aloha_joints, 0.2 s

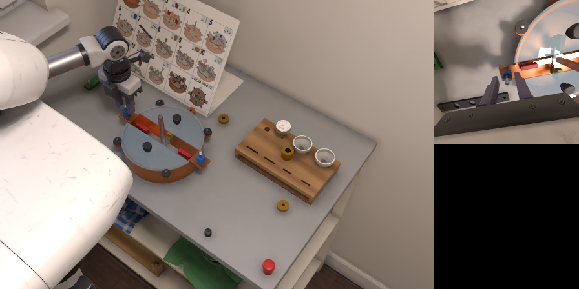R joints -93 87 90 116 93 91 156, 602 249 920, 0 0 -100, 0 -100 0, 34. Torso joints 675. Base. Camera 10 -496 1949, 49 36 -80, 59 -80 1
[-1.620, 1.517, 1.568, 2.032, 1.616, 1.596, 2.725, 0.31, 0.675, 0.000, 0.000, 0.000]

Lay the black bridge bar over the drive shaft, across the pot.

[-1.656, 1.557, 1.510, 1.997, 1.556, 1.630, 2.615, 0.48, 0.675, 0.000, 0.000, 0.000]
